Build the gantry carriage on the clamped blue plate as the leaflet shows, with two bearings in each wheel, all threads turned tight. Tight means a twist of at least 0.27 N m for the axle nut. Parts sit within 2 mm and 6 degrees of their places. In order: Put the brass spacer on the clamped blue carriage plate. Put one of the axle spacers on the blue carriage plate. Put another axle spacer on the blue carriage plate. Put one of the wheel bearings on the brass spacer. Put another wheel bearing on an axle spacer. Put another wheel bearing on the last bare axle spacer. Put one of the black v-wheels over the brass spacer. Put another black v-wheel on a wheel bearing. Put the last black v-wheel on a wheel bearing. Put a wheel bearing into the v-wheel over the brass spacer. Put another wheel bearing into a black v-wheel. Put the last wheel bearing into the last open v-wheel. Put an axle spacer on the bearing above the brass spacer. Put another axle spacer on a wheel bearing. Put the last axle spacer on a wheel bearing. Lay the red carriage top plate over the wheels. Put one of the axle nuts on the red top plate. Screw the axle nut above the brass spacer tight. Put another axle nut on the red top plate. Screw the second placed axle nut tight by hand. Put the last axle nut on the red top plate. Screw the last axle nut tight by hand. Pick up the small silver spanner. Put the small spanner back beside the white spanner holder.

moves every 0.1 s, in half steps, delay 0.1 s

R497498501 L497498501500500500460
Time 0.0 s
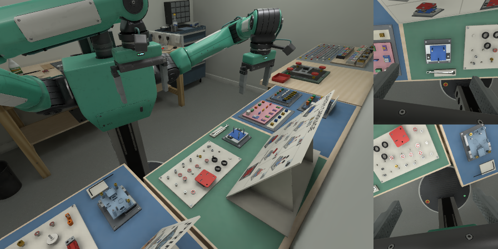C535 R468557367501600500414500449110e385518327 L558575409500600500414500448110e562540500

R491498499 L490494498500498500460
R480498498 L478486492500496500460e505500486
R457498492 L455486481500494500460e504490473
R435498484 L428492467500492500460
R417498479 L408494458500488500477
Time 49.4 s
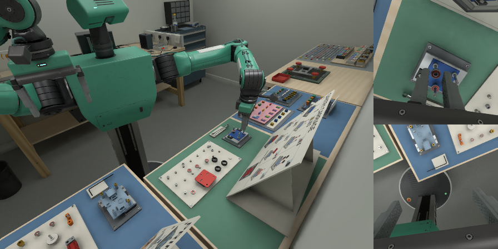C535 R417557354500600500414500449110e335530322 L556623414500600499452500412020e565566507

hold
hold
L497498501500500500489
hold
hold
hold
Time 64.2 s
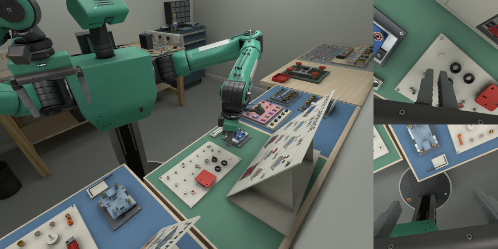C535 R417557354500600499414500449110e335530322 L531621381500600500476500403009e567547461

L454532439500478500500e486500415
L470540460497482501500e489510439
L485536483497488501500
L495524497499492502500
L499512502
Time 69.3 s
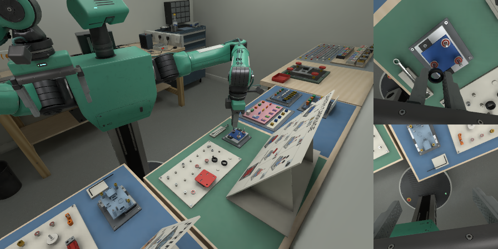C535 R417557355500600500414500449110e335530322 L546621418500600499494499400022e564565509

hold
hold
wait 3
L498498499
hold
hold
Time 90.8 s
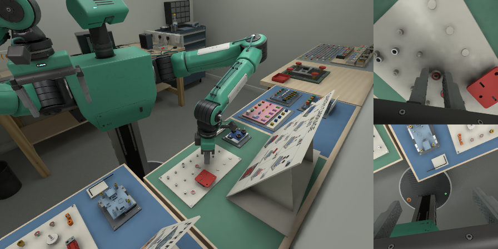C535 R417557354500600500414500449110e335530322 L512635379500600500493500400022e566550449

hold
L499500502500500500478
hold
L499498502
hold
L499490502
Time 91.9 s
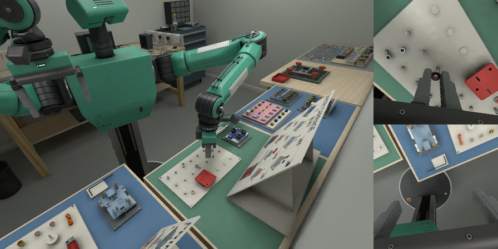C535 R417557354500600500414500449110e335530322 L514626381500600499493499400014e566547454

L566474580e511516614
L572486586501500498500e508530625
L573494587e500538624
L573498587
L567500583
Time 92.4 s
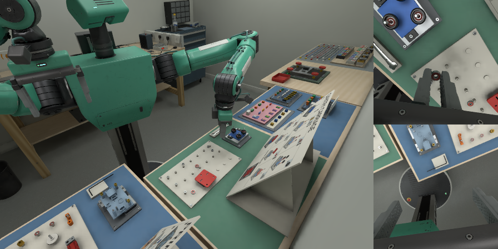C535 R417557354500600500414500449110e335530322 L534620404500600499493499400014e567556493

L559502573
L546506553
L526510533
L511510515
hold
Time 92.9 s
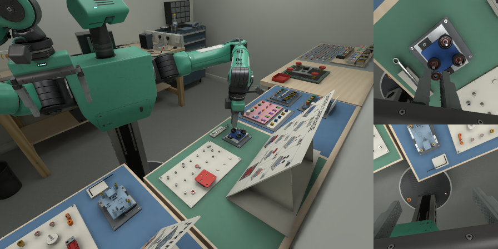C535 R417557355500600500414500449110e335530322 L545622418500600499493499400014e564566509

hold
hold
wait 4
L497502501
L497506501
L497508501
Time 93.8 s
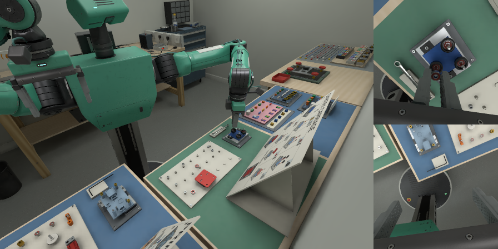C535 R417557354500600500414500449110e335530322 L546623418500600499493500400014e564566510

L497508501
L497508501
L497508501
hold
L499508502
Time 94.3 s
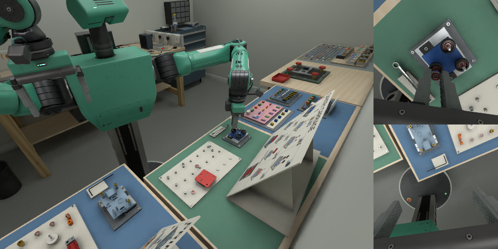C535 R417557354500600499414500449110e335530322 L546624418500600499493499400014e564566509

hold
hold
L499508502500500500510
L499508502500500500506
hold
hold
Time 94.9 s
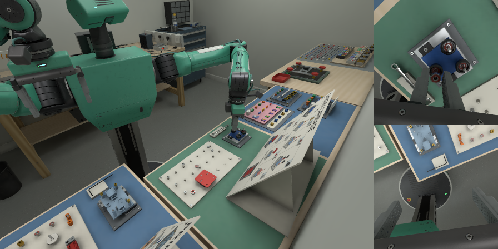C535 R417557354500600500414500449110e335530322 L546626418500600500493500400020e564567509

L496492502
L497488501
L497484501
L497484501
L497488501
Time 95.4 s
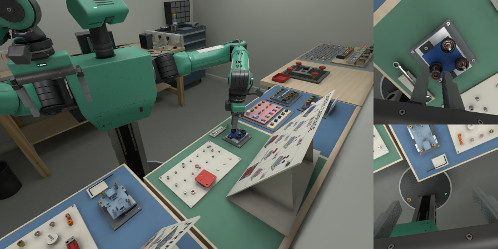C535 R417557354500600500414500449110e335530322 L546624418500600499493499400020e564566510

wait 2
L499498502
hold
L499498502500498500489
hold
L497498501500500500500
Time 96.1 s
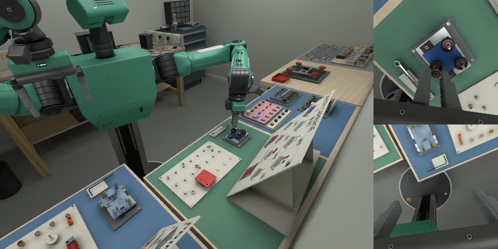C535 R417557354500600500414500449110e335530322 L546623418500600499494499400009e564566510

hold
L497502501
L497510501
L499516502
L499524502
L499536502
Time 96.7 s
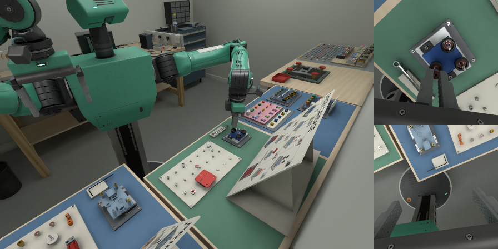C535 R417556354501600499414500449110e335530322 L546624418500600499494499400009e564566510

L499544502
L499546502
L499550502
L499530502
L498512503
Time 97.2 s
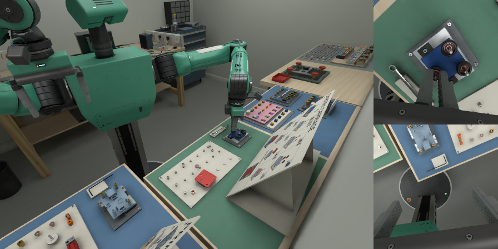C535 R417557354501600500414500449110e335530322 L546628418501600499494499400009e564567509

L498506503
hold
L499504502
hold
hold
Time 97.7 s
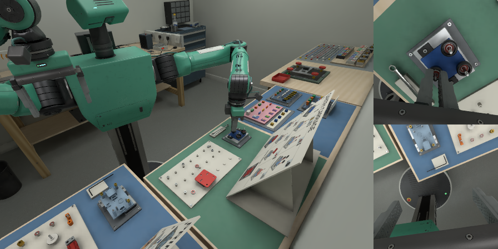C535 R417557354500600500414500449110e335530322 L546628418500600500494500400009e564567509

L499490502e499492497
L497476501e500488500
L493466493
L485464483
L469472457
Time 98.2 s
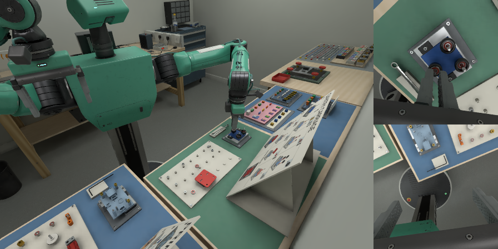C535 R417557354500600500414500449110e335530322 L545624418500600500494500400009e564565509

L453486434
L445496418
L438498413e514448381
L438498413e505450380
L438498413e497458378
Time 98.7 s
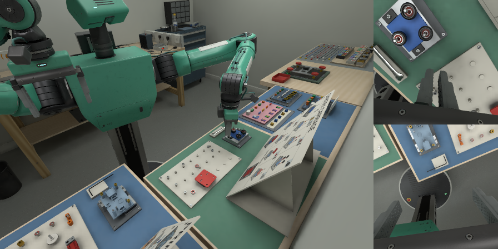C535 R417557354500600500414500449110e335530322 L534621400500600500494500400009e568553485

L438500413e492468382
L438500413e485474385
L438498413e478480388
L440498415e471486390
L440500415e466490394
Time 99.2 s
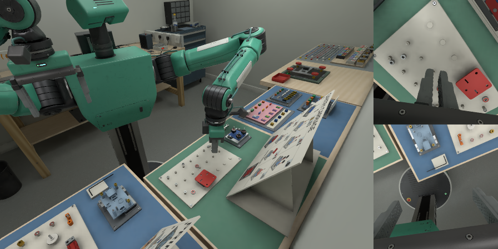C535 R417557354500600500414500449110e335530322 L516621373501600500494500400009e563544446

L440502415e461494398
L442508416e460502404
L444516420e458510410
L455530435e461518422
L467538453e474524446
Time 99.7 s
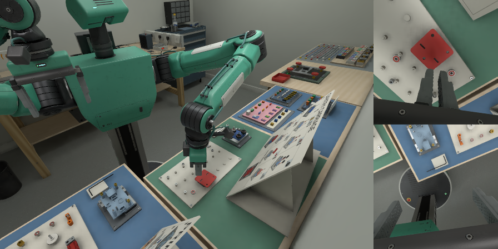C535 R417557354500600500414500449110e335530322 L502623352501600500494500400009e554543424

L483536476497500501500e486522468
L495526494
L501512503
hold
hold
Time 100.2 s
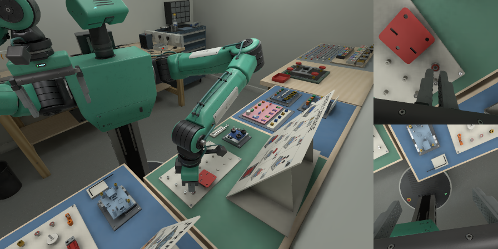C535 R417557354501600500414500449110e335530322 L497631345501600499494500400009e550547416

hold
hold
hold
L502498504
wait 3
L502502501500500500513
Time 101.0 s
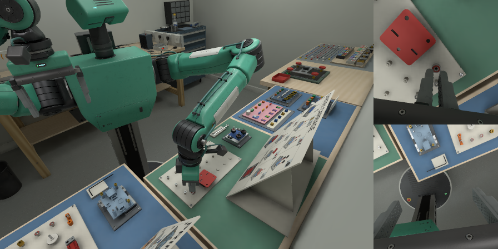C535 R417557354501600500414500449110e335530322 L498631345501600499494499400009e550548416

L502506501
L502512501
L502516501
L501520503
L501518503
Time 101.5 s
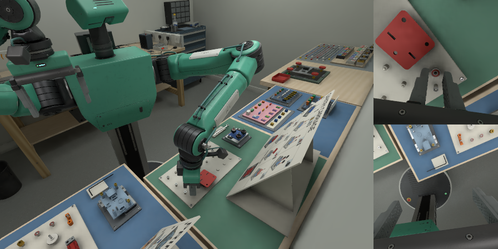C535 R417557354501600500414500449110e335530322 L498634345501600499494500400022e550549416

L501510503
hold
hold
hold
L499500502500500500478
hold
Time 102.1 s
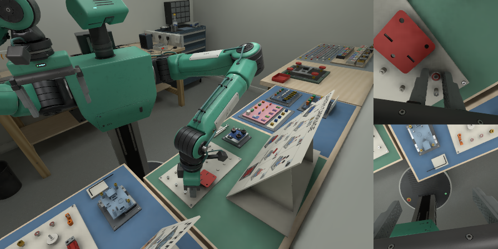C535 R417557354501600500414500449110e335530322 L498637345501600499494499400016e550551415

hold
hold
L499490502
L499478502
L504462508
L513446516e511472527
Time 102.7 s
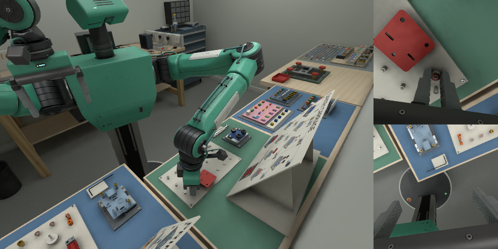C535 R417557354501600500414500449110e335530322 L498635345501600500494500400014e550550416

L528442534e520468545
L546450556e532476566
L559464570e541488582
L566476577e541496589
L566486580e539504595
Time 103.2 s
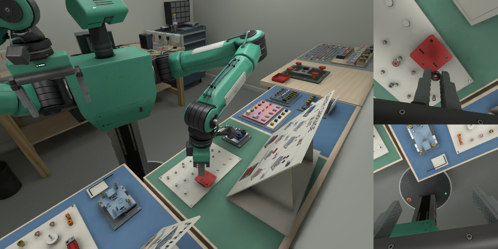C535 R417557354501600500414500449110e335530322 L507622356501600499494499400014e557543431

L566492580e535510597
L566496580e529512598
L566498580
L566498580
L567498583
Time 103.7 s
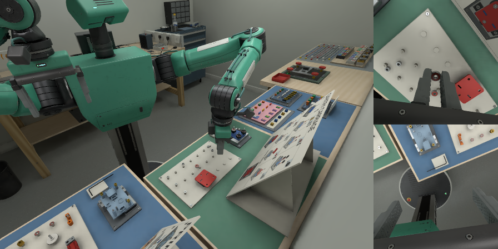C535 R417557354501600500414500449110e335530322 L528620380500600499494499400014e568548465

L568498581e507528602
L566498580e499526599
L566498580
L564498580501500498500
L560498575
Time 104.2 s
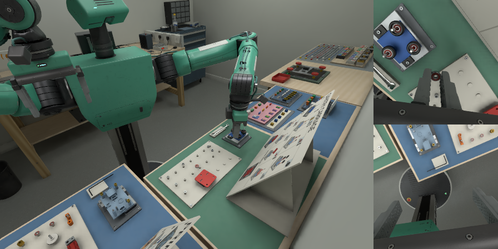C535 R417557354500600500414500449110e335530322 L546620402500600499494499400014e567558495

L552502565
L539506546
L521510526
L508508510
L501502503
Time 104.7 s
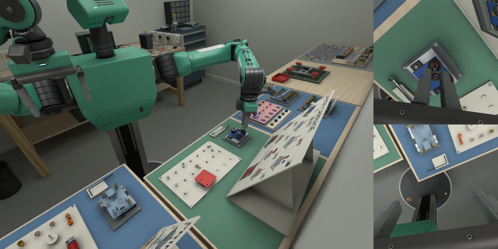C535 R417557354500600500414500449110e335530322 L557622414500600499494499400014e564565507

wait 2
L497498501
hold
L496498499
L494498498
hold
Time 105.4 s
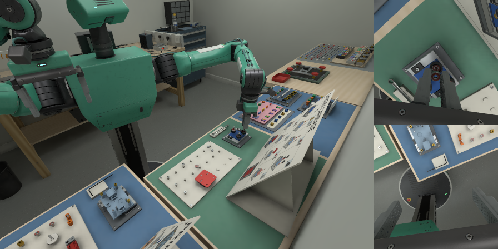C535 R417557354500600500414500449110e335530322 L557622415500600499494499400014e564565508

hold
hold
L499502502
L499506502
L499508502
L499508502
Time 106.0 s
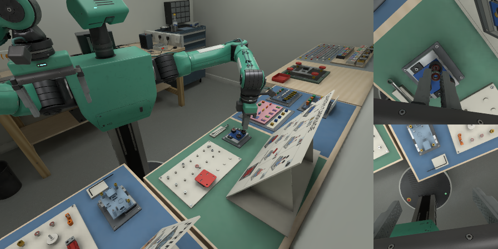C535 R417557354500600500414500449110e335530322 L557623414500600499494499400014e564565507

L499508502
L499508502
L499510502
hold
L499508502
hold
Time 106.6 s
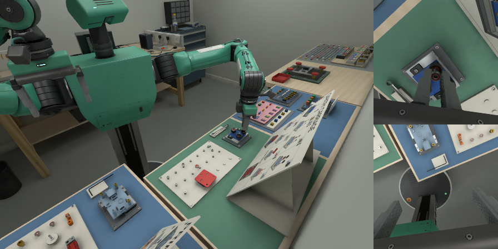C535 R417557354501600500414500449110e335530322 L557624415500600499494499400014e564565507

L499508502500500500510
L499508502500500500506
hold
hold
hold
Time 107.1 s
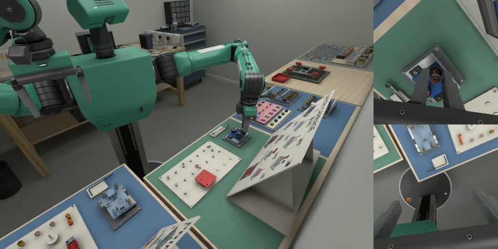C535 R417557354500600500414500449110e335530322 L557626415500600499494499400020e564566507

L497490501
L497486501
L497484501
L497486501
L497490501
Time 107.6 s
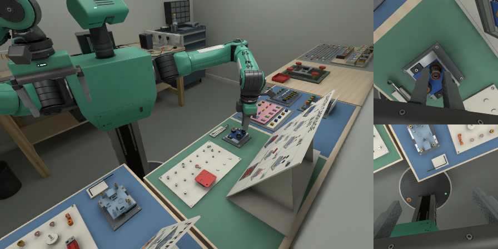C535 R417557354500600500414500449110e335530322 L557623415500600499494499400020e564565508

hold
hold
hold
L497498501500500500489
hold
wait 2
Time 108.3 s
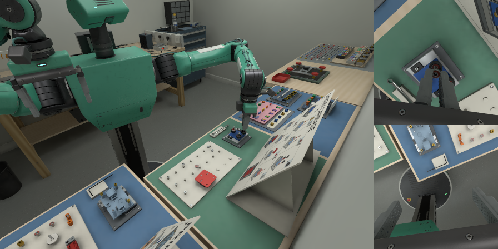C535 R417557354500600500414500449110e335530322 L556623414500600499494499400009e564565507

L499502502
L499508502
L497516501
L496524502
L498536503e501494496
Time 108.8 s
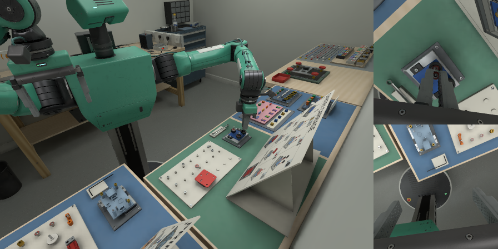C535 R417556355501600499414500449110e335530322 L557624414500600499494499400009e564565507

L498542503e502498494
L498538503
L498532503
L498524503
L498512503
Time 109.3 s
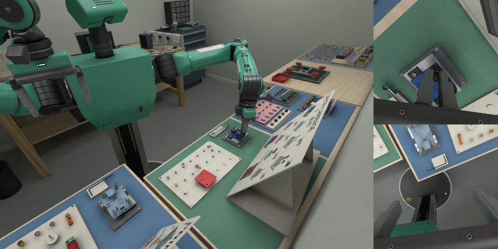C535 R417557355501600499414500449110e335530322 L556628414501600499494499400009e565565507

L498506503
hold
hold
hold
hold
